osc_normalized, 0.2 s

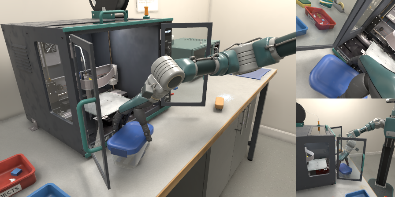R 626 -299 70, 3 9 -100, 89 -45 -1, 94, tips 15 -10 124, 21 99 125, 4 99 125, -13 100 122, -28 94 107. Camera 623 263 427, -8 -92 -39, -99 10 -2

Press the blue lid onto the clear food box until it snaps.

[0.003, 0.003, -0.036, -0.061, 0.027, 0.000, -0.65, 0.000, 0.000, 0.000, 0.000, 0.000, 0.000, 0.000, 0.000, 0.000, 0.000, 0.000, 0.000, 0.000, 0.000, 0.000]
